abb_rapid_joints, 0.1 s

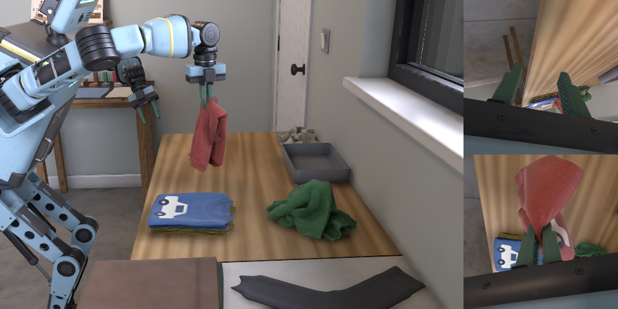R joints 151 26 -117 67 -60 90 105, 617 -219 254, 1 0 -100, 94 33 1, 7. L joints 102 76 -82 143 -106 47 -28, 394 180 96, 34 -57 -75, 91 1 41, 49. Torso joints 366. Base. Camera 621 -1550 602, 5 93 -36, 100 -5 0
T_ROB_R: MoveAbsJ [150.8,25.6,-116.9,66.6,-60.4,89.7,105.4], vmax, fine, tool0;
T_ROB_R: g_MoveTo 6.9;
T_ROB_L: MoveAbsJ [102.3,76.4,-81.9,143.0,-106.4,46.8,-28.0], vmax, fine, tool0;
T_ROB_L: g_MoveTo 48.6;
Set_torso [366.0];
Set_base [0.0,0.0,0.0];

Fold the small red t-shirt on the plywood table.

T_ROB_R: MoveAbsJ [150.0,25.4,-117.7,64.7,-60.4,88.6,110.0], vmax, fine, tool0;
T_ROB_R: g_MoveTo 7.8;
